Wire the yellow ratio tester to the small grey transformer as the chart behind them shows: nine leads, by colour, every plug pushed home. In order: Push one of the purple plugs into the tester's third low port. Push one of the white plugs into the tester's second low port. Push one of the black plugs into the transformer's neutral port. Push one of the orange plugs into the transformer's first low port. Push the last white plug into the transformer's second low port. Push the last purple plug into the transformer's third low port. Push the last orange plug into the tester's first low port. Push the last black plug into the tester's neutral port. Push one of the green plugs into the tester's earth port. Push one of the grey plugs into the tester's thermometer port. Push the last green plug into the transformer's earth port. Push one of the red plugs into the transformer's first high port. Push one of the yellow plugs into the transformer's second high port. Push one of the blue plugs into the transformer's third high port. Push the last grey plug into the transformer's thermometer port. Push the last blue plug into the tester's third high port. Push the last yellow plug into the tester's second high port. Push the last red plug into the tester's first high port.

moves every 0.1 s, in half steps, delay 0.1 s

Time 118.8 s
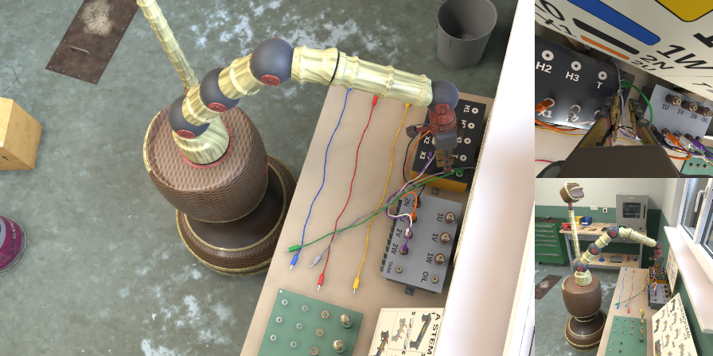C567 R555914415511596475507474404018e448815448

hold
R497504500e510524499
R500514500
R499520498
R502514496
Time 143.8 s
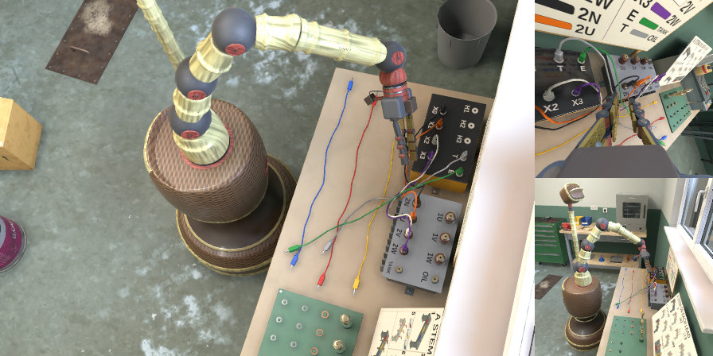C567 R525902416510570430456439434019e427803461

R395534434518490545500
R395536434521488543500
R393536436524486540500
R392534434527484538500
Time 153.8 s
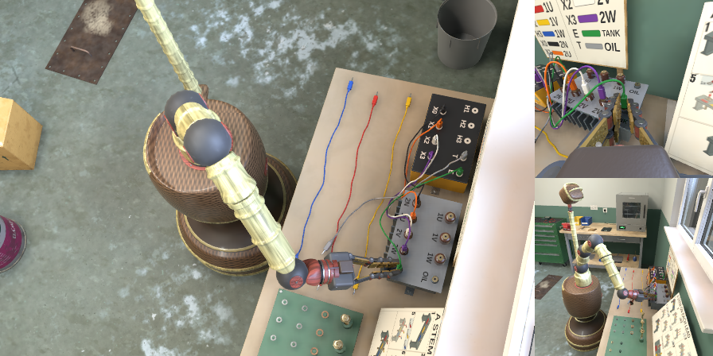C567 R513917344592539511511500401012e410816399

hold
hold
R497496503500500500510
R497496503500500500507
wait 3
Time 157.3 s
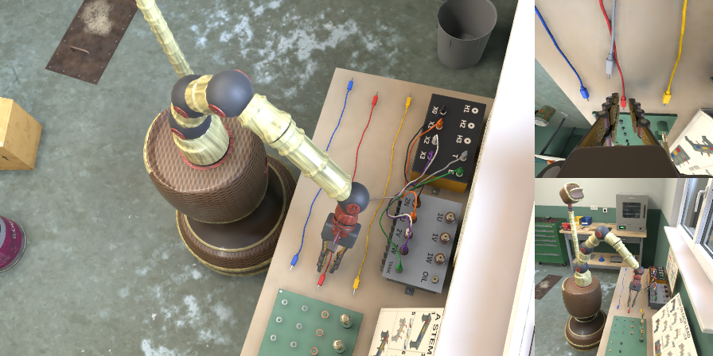C567 R469935353469586460590514459019e424809425

hold
R497498500
R495500497
R488506486497502500500
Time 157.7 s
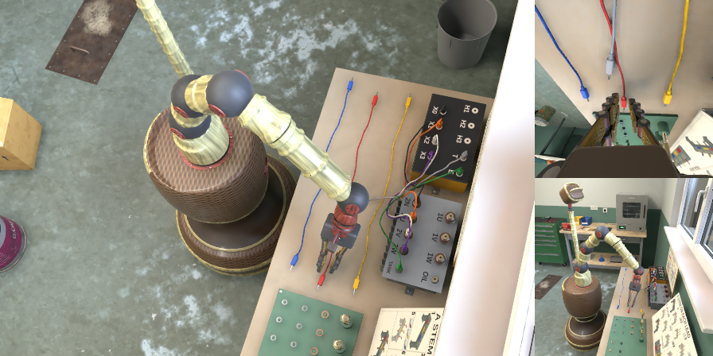C567 R469936352469586460590514459019e424809425

R485514479497504500500
R486518480500504500500
R490518488500502500481
R493510495
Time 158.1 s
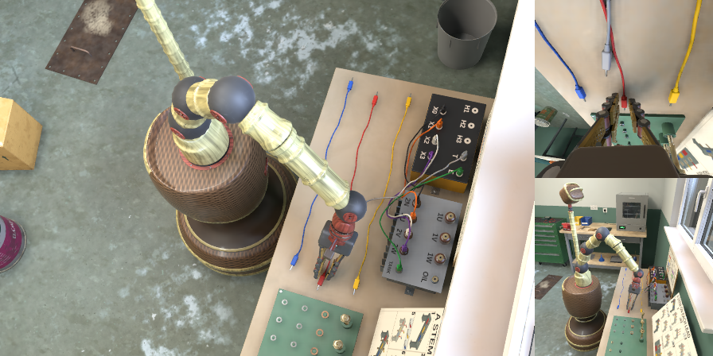C567 R466940348468586460589514457019e425811422

R494504500
hold
hold
hold
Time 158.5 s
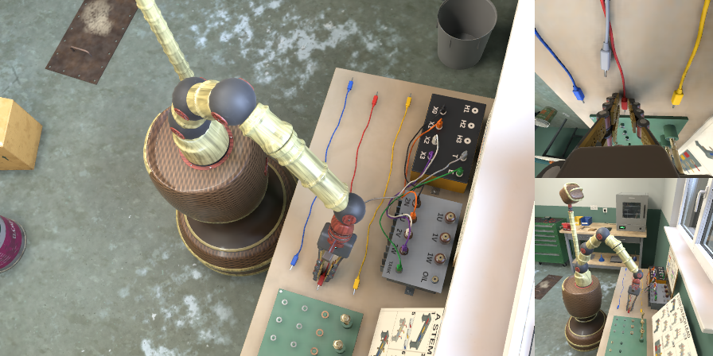C567 R465941348468586460589514457015e425811421

hold
hold
hold
R500494503
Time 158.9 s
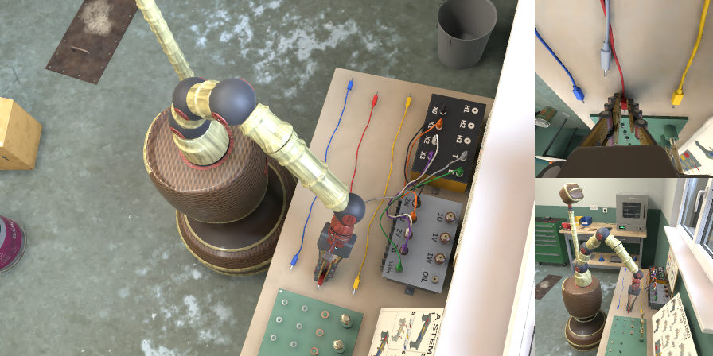C567 R465941348468586460589514457012e425811421

R501490502
R504476502502502499500
R511460504503504497500
R529438507512510490500
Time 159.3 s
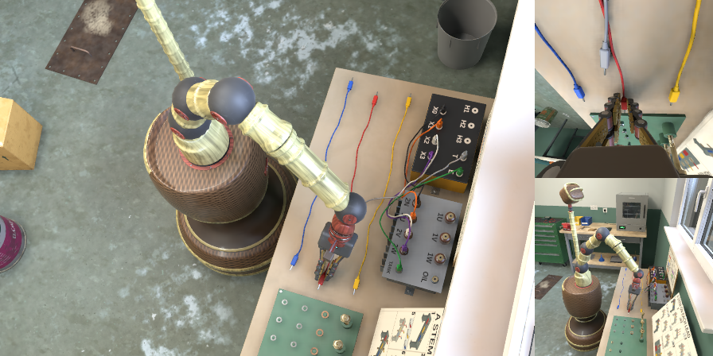C567 R467938348468586461589513456012e425811421

R551424514523516483500
R572414520533524474500
R586414524541528465500
R593414526543530458500
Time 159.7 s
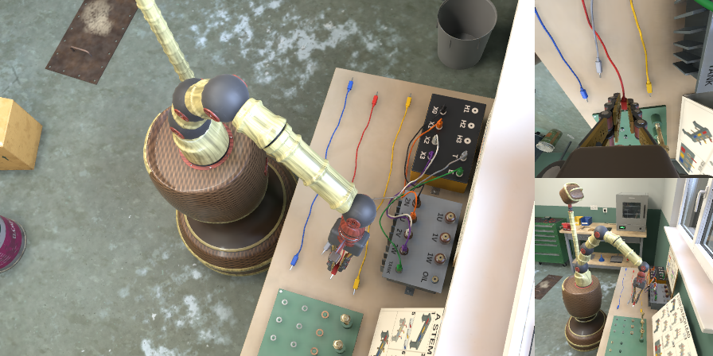C567 R479922351478596481584509446012e422808422

R591414527542532457500
R590416532539532454500
R588418533537532451500
R587422534535532449500
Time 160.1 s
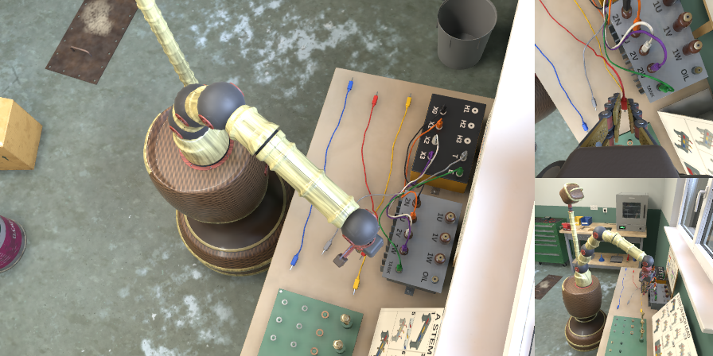C567 R499905357509599512571502430012e419808417

R587426534533534449500
R589440537530536449500
R590456542527536448500
R597478546524538448500
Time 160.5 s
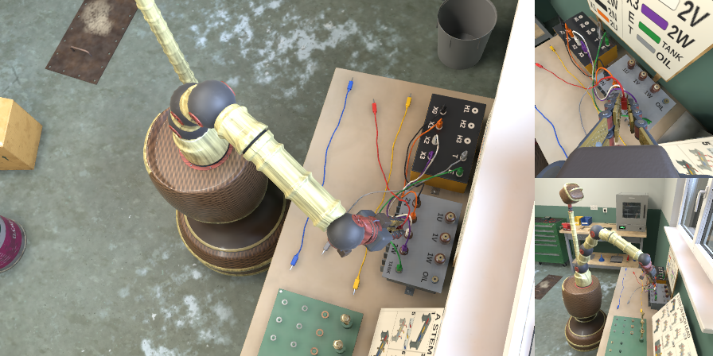C567 R519891365548584526551498414012e415805418

R598496548521540451500
R594512546518538456500
R582522541515534461500
R561538529509524474500
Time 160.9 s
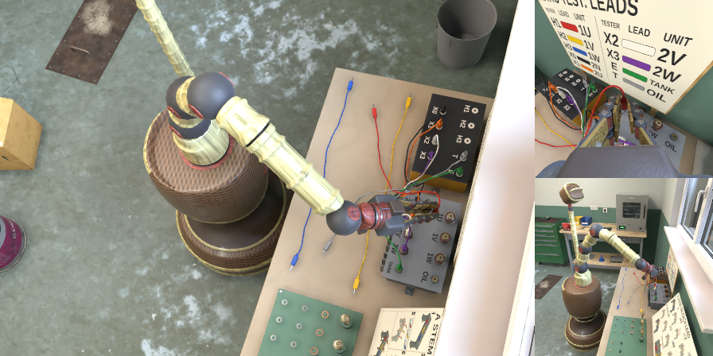C567 R540891375579559520526498403012e414804422

R542546519504514486500
R527544511503506495500
R516534507
R508518504
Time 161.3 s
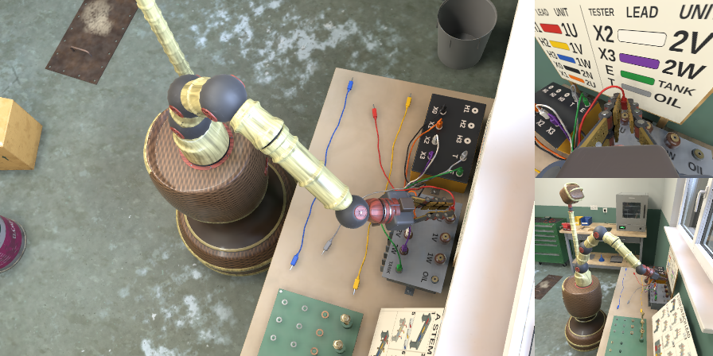C567 R549901378585550514517500401012e420808422

R500508503499502498500
hold
R498498504500500500500
hold
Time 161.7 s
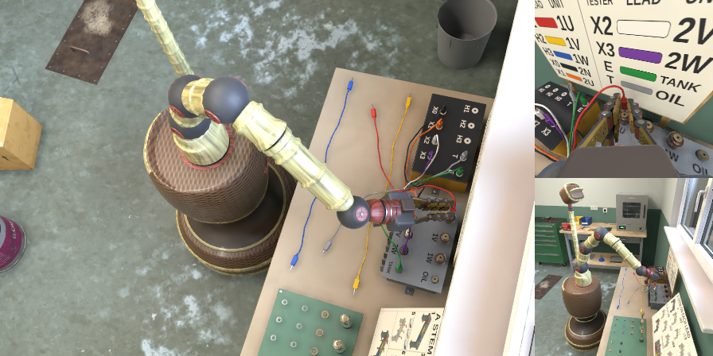C567 R550903378586550514516499401012e422810422

hold
hold
hold
hold
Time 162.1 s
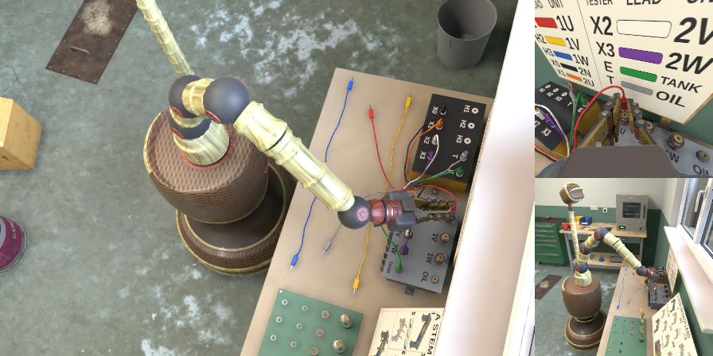C567 R550903378586550514516499401012e422810422

R496500501
R496504501504500499500
R496506501
R496506501
R497506503502500499500
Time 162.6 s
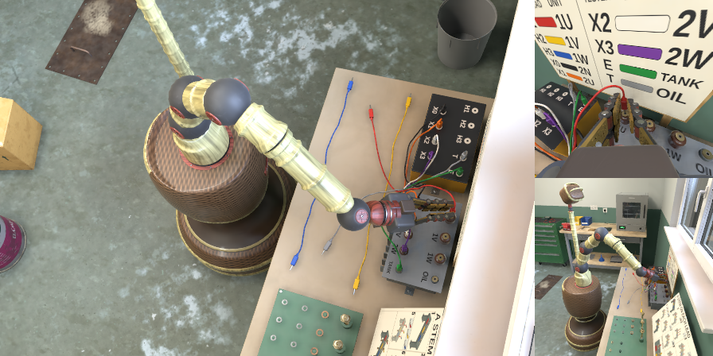C567 R550904378586549515516501401012e422811421

R497506503
R498508501
R498508501
R497508503
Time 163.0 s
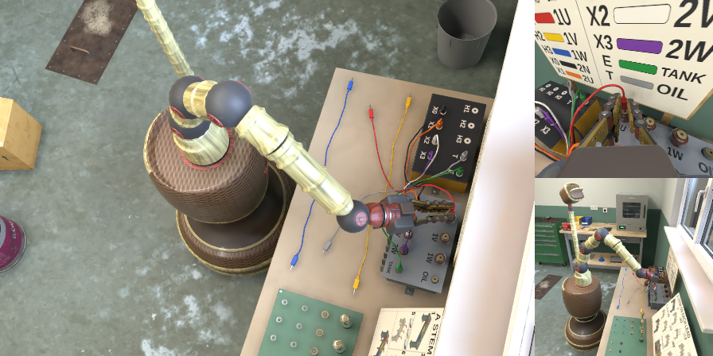C567 R550906378586549515516502401012e423812420

R498512501
R498514501
R500514503
R497514503
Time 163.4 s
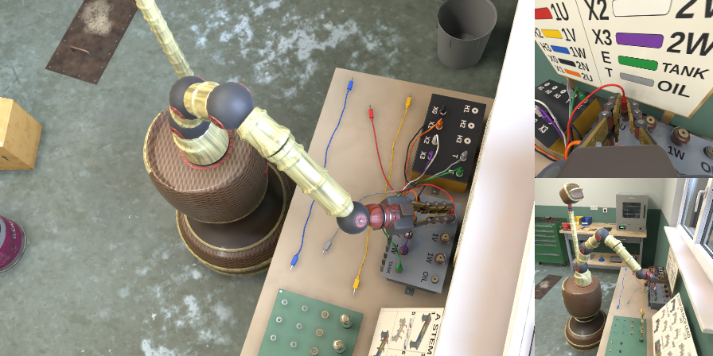C567 R550908378586548516517502401012e424813419

R498518504
R500522503
R500524503
R500522503
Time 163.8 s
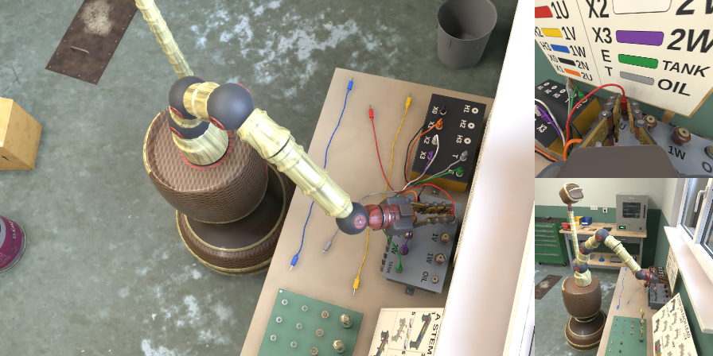C567 R549909378587548515516502401012e425814419

R497526503
R497530503
R500498500500500500500
R498498501500500506500
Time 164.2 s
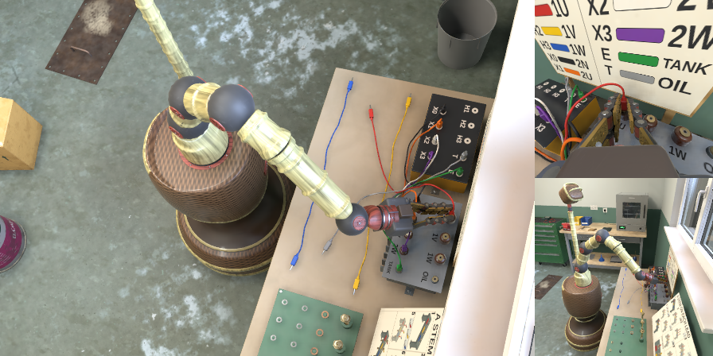C567 R550910378587546515517501401012e425814418

hold
hold
hold
hold
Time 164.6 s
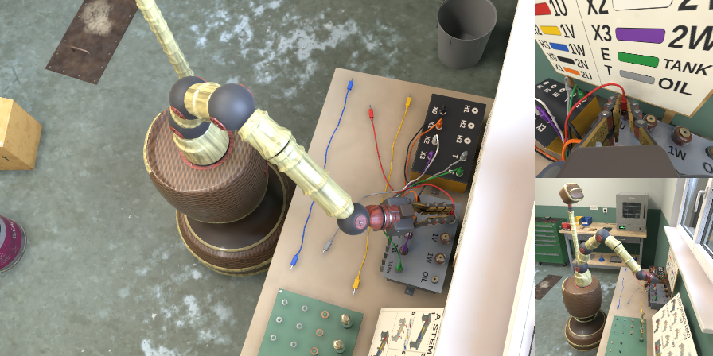C567 R550910378586548516517502401012e424814419

R497496503500500500500
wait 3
R497496503500500500510
R497496503500500500507
hold
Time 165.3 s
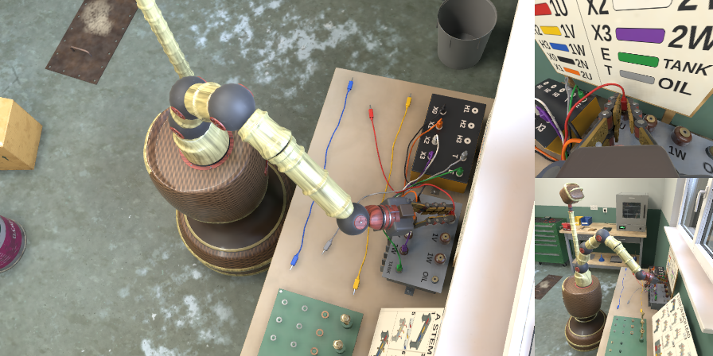C567 R550910378587547516517502401012e424813419

hold
hold
hold
hold
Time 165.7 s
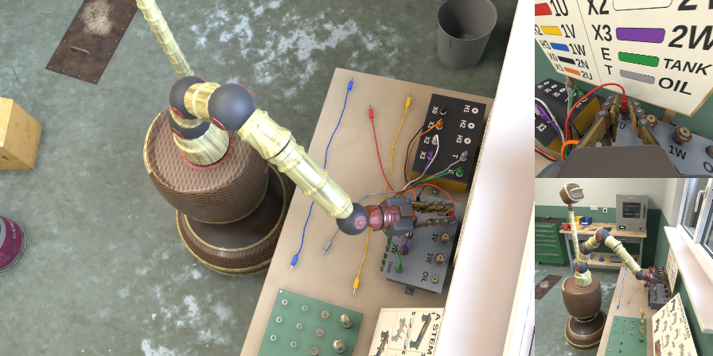C567 R549910378587548516517502401019e424813419

hold
R496496501500502503500
R490490501498500504500
R482476500498496504500
R472452495496488508500
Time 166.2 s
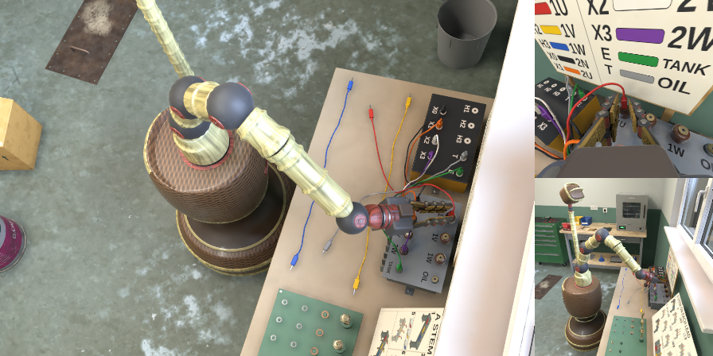C567 R548909378585550516517501401019e423813419

R464428491492476515500
R459418485487466524500
R453418479483456533500
R442432468478452539500
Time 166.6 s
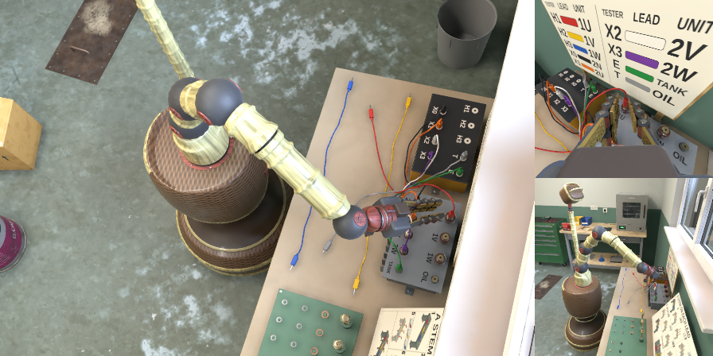C567 R540894375574562527536498407019e418808420

R424450454473450546500
R416474448470452549500
R416500450466454550500
R424534460462456551500
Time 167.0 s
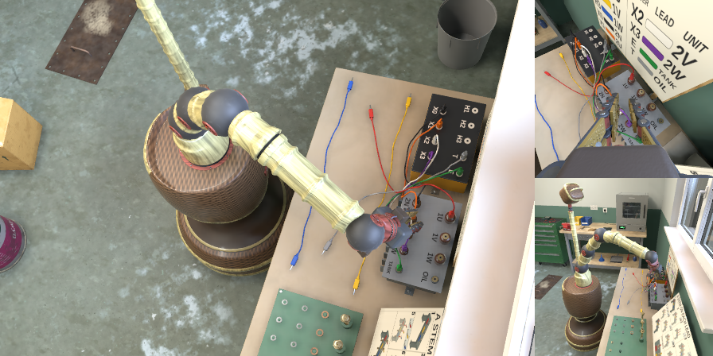C567 R524886365538587532567498426019e421810414

R432566469458458549500
R435588476452462549500
R437600478449464548500
R435604479445466544500
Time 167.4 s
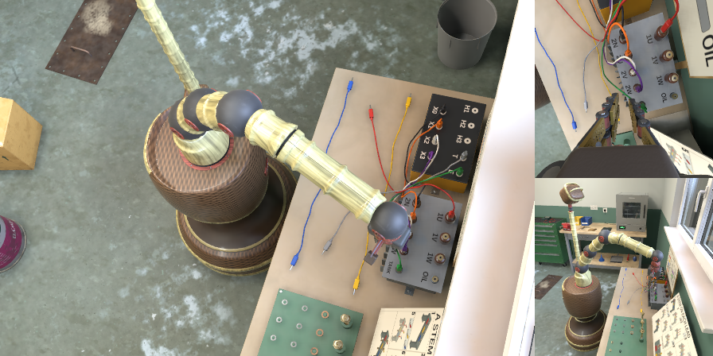C567 R510901358498600506585505448019e429814415

R434610477443468541500
R439602481449472533500
R450592485460478524500
R463574487472486513500
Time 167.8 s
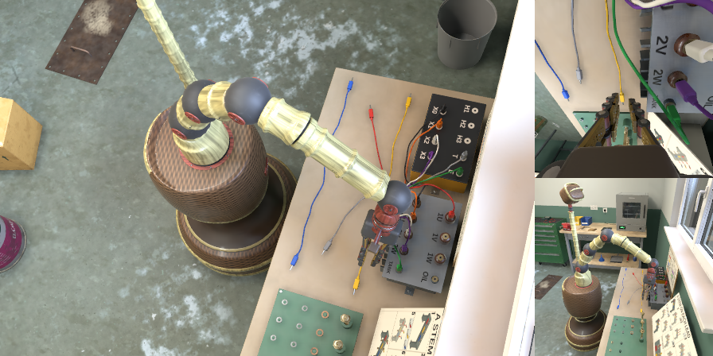C567 R497924352474591467592513464019e433815423

R477554491485492507500
R488530495
R494514500
hold
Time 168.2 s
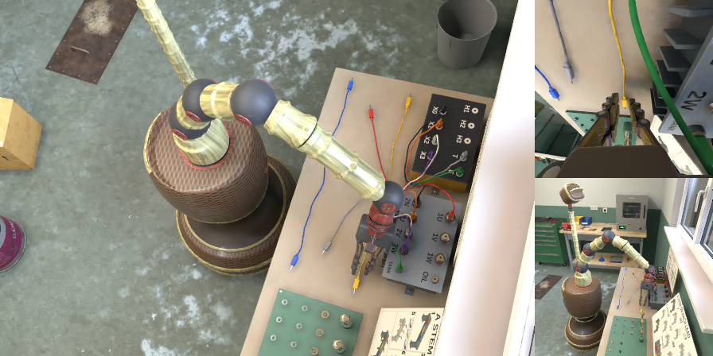C567 R493935350472586457593514467019e436818423

hold
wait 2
R497500497
R495502494
R491506484499498498500
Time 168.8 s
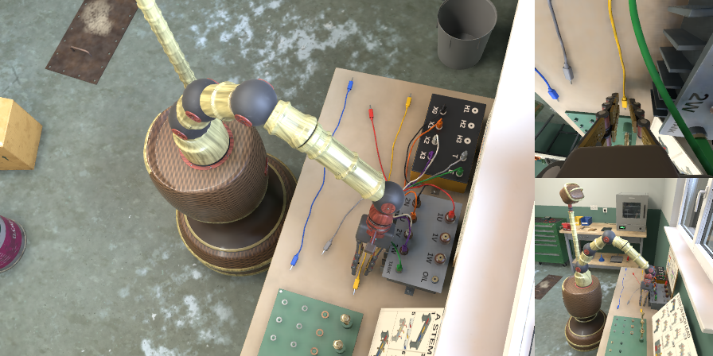C567 R493935350472586457593514467019e436818423

R489512478
R488518479
R491520486498498501481
R495512494
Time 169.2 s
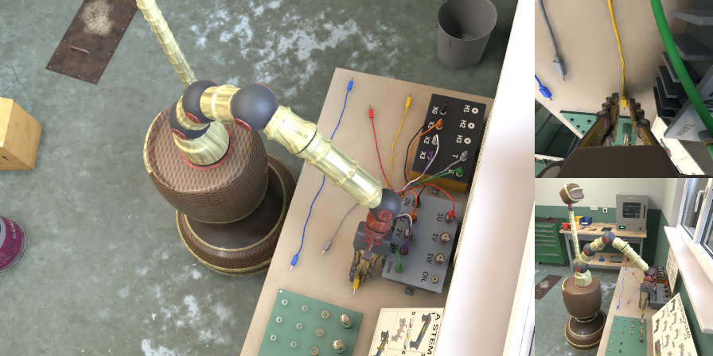C567 R491939345473586457594514468019e437820420

R496504498499500498500
hold
R498498501
hold
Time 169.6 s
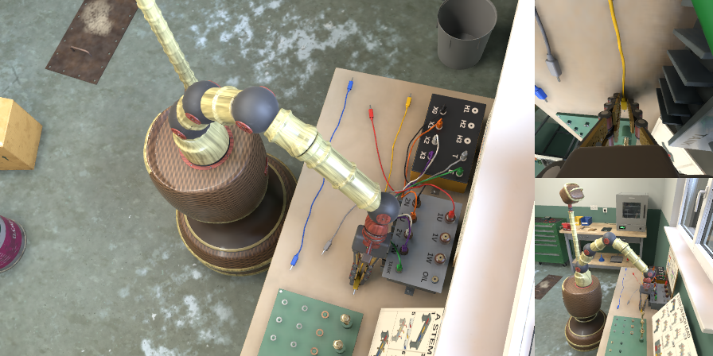C567 R490941344473586456594513468013e437820419

hold
hold
hold
R500496503
R501492502
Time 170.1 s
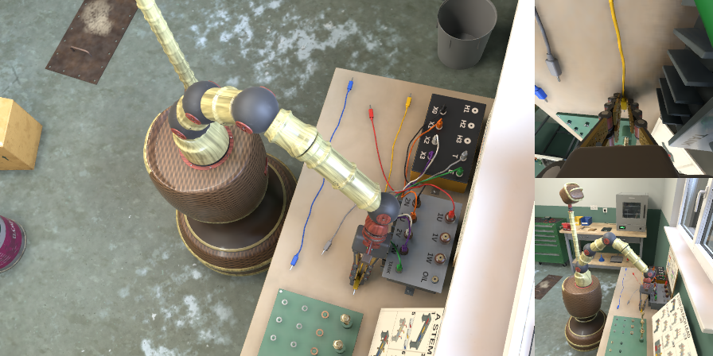C567 R490941344473586456594514468012e437821419

R503476500502502499500
R508454501505504496500
R519428504517512489500
R533410508530520480500
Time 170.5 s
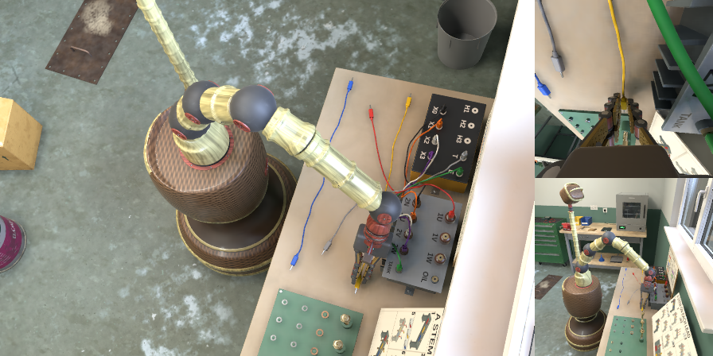C567 R492935344474588459593512466012e436819420

R545398509544528468500
R552392511552536459500
R554390512552540450500
R554392514548540446500
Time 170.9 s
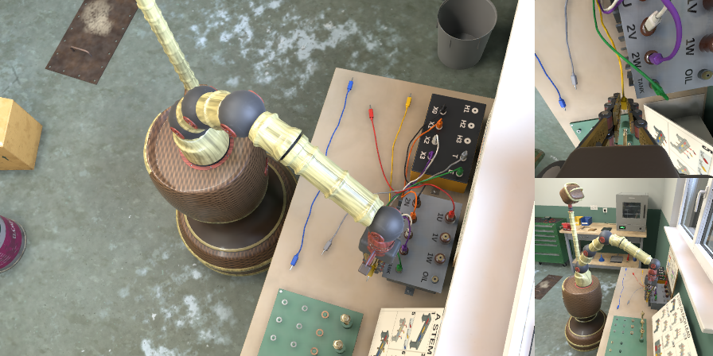C567 R502913346492600494585503448012e430815415

R552396519546542443500
R552402521543544443500
R557426527539548444500
R567450533534550445500
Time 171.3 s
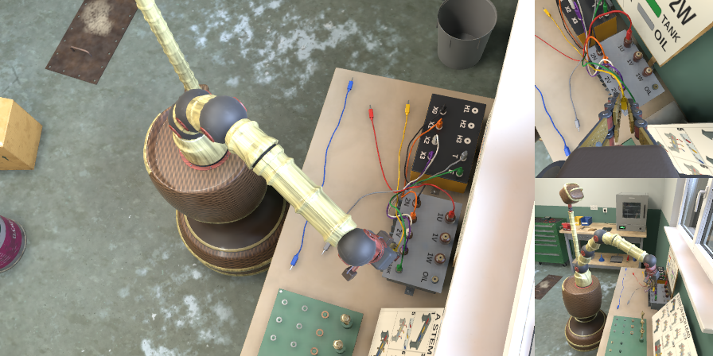C567 R514893350535591521564493423012e420811411

R577478542532552444500
R581496547527554446500
R577514545522552452500
R569524541517548462500
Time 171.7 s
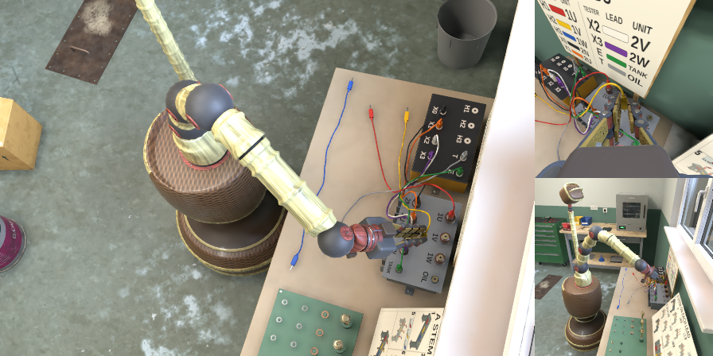C567 R531889359574565517527494404012e413806416

R556538529512534474500
R542548519507520486500
R527548511505510493500
R515538506
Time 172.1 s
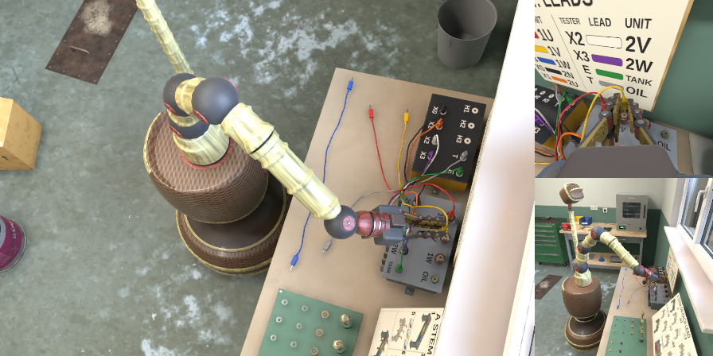C567 R543898364586551504505499400012e416808421

R507520505
R503506503
hold
hold
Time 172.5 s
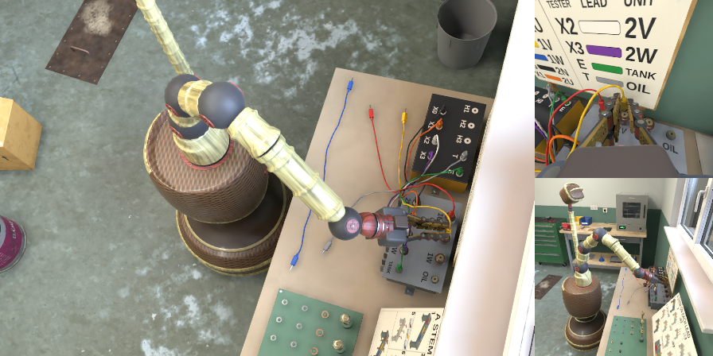C567 R545902364587550504504500400012e419811419

hold
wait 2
R497498503
R497504503502500499500
R497506503
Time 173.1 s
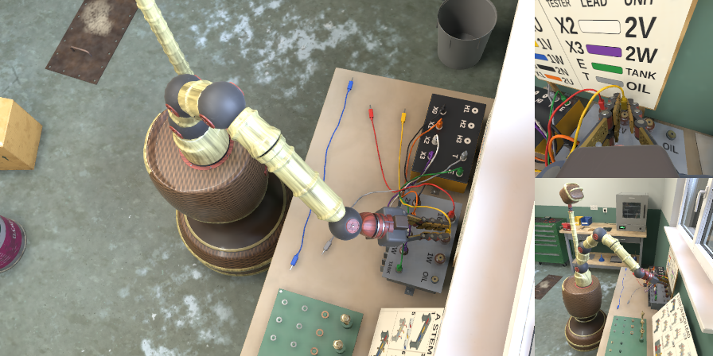C567 R545903364586550504504500400012e419811419

R497508503
R497508503
R497508503
R500508503
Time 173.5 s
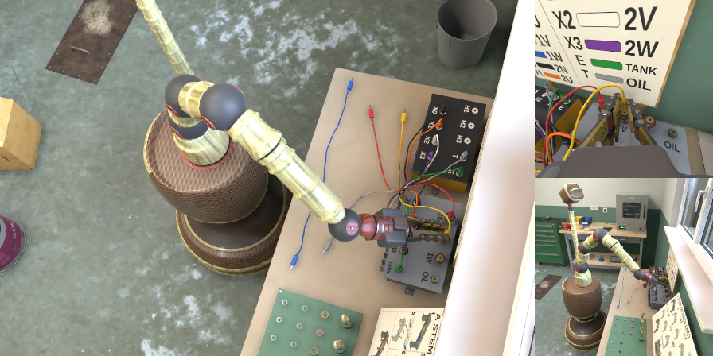C567 R545905364587550504504501400012e420812418

R500508503
R497508503
R498512501
R498516501
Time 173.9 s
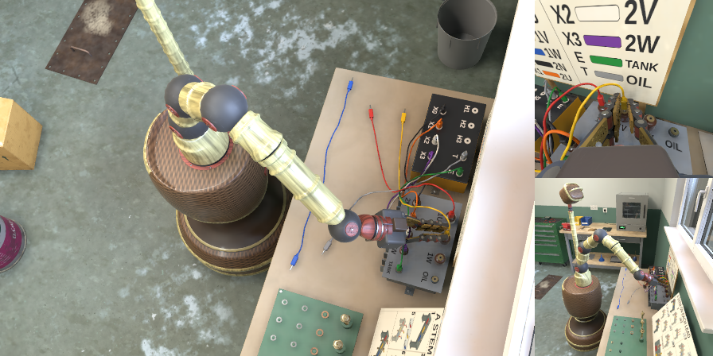C567 R545907364587549504505500400012e420813418

R500516503
R498514504
R498518504
R498522504
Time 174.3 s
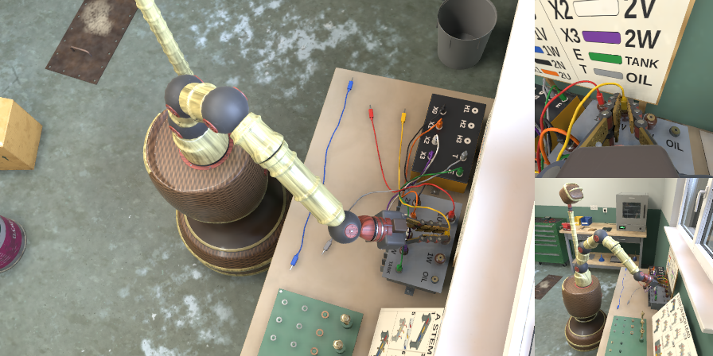C567 R545908364587548504505500400012e421814417

R498526504
R498528504
R498526504
R498530504
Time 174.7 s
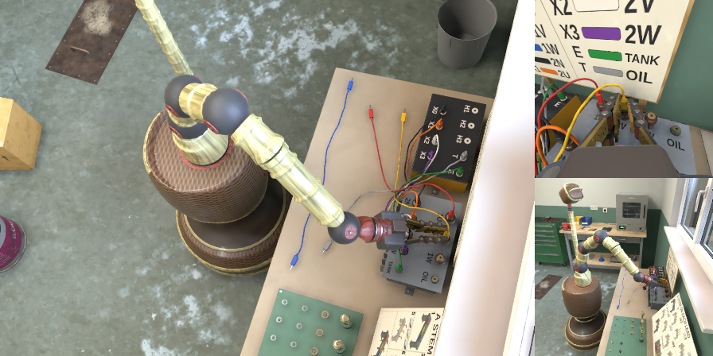C567 R545910364588548504505500400012e421815417

R500498500500500500500
R500498503501500504500
hold
hold
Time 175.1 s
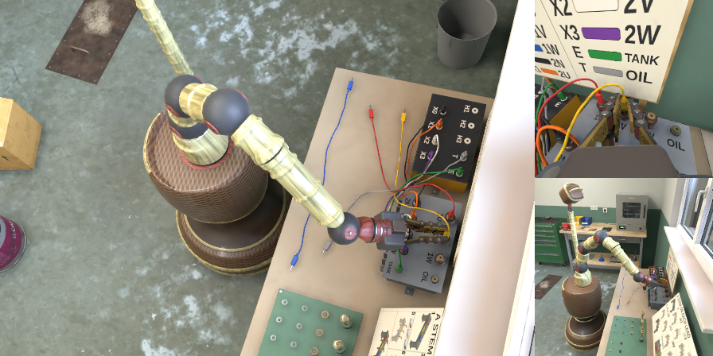C567 R545910364588548504505501400012e421814417

hold
hold
R497498503500500500510
R497498503500500503507
hold
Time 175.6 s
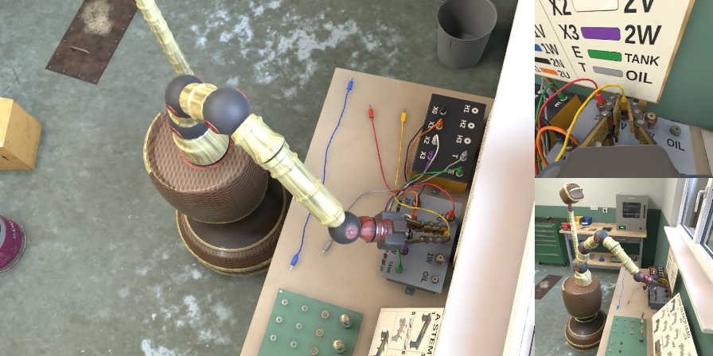C567 R545910364588548504505500400012e421814417

hold
hold
hold
hold
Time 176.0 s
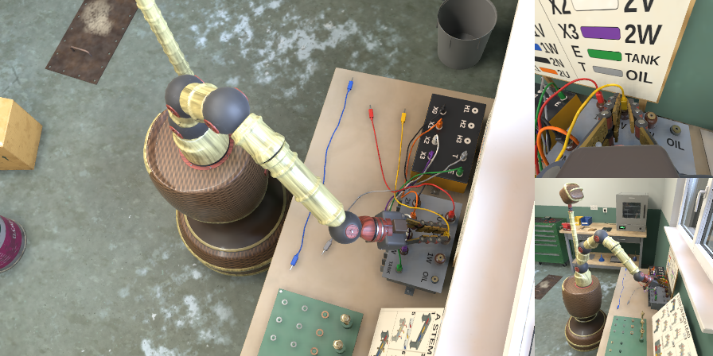C567 R545910364587549504504500400015e421814417

hold
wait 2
R497494503
R490486503
R480476501498498501500
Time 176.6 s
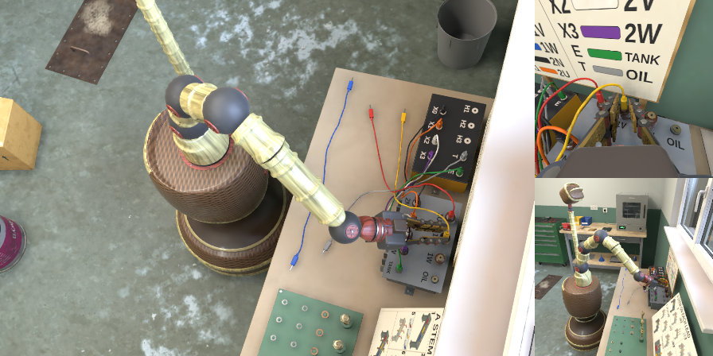C567 R545910364587550504505500400019e421814417

R470452499498490507500
R463428497496480517500
R452424496495470528500
R442436497491462536500
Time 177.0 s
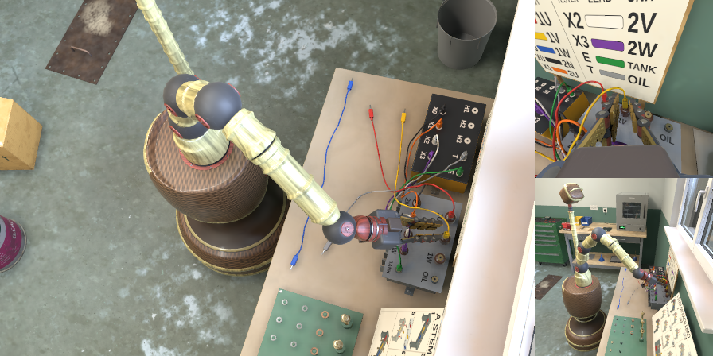C567 R539901364583554510512499401019e416809419

R426468497489460543500
R409502498485458547500
R398528503483458548500
R392538505482460550500
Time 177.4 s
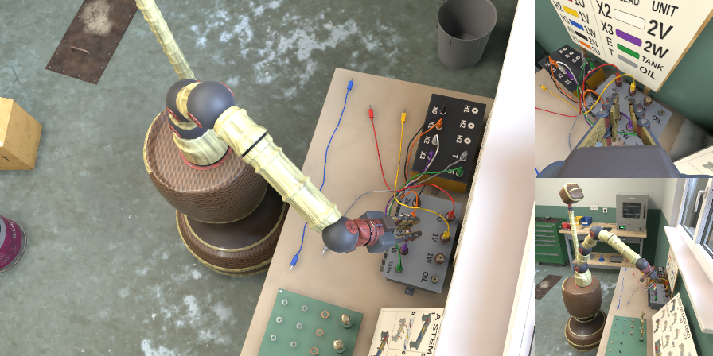C567 R524894364558577525540499408019e414806417

R389544508477462551500
R390546509475462550500
R388548513472464550500
R388550513466466550500
